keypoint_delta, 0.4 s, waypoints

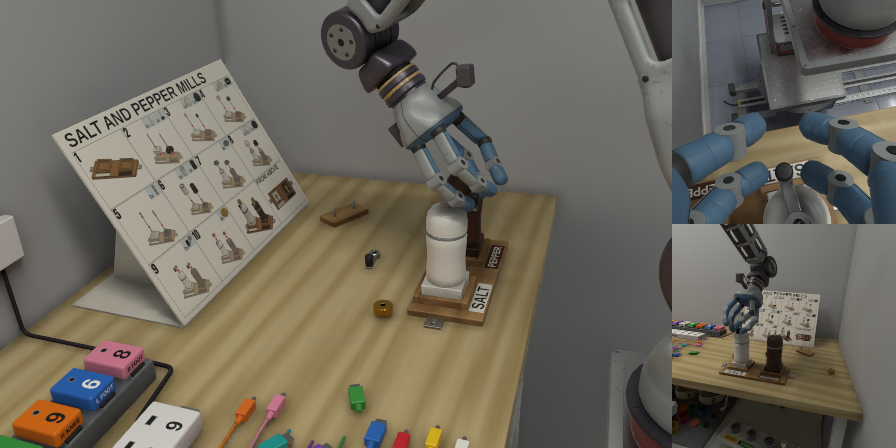R 166 353 807, 57 74 -35, -52 -1 -86, 21, tips 19 -19 147, 18 18 147, -18 19 147, -18 -19 147. Base. Camera 1376, -2 44 90, 100 6 0

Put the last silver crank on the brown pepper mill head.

R499488502502500500496500494t500499500i500499499m500499499r500501499
